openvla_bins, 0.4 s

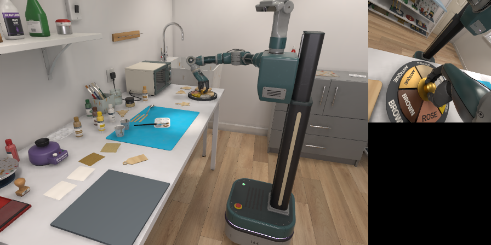R 135 -228 1748, -1 91 42, 69 31 -66, 18, tips 2 32 121, 24 61 124, 6 68 124, -10 43 56, -22 42 50. Base. Camera 554, 1 -91 -41

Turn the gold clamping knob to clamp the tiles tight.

128 127 129 127 131 128 6 130 128 128 128 128 128 128 128 128 128 128 128 128 128 128 128 128 128
